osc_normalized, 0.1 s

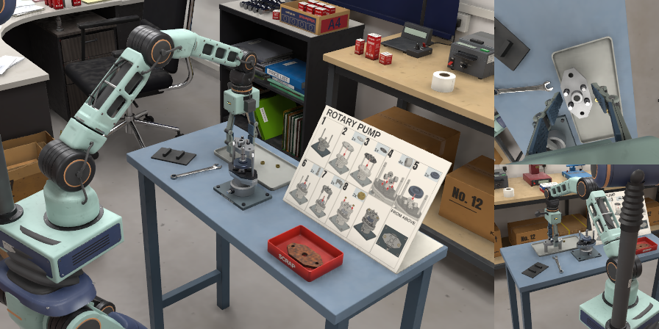R 621 -90 68, 0 0 -100, 97 -25 0, 71. Base. Camera -782 -1147 981, 70 52 -49, 60 -80 2

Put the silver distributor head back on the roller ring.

[-0.001, -0.001, 0.003, 0.000, 0.000, 0.000, 0.40, 0.000, 0.000, 0.000]
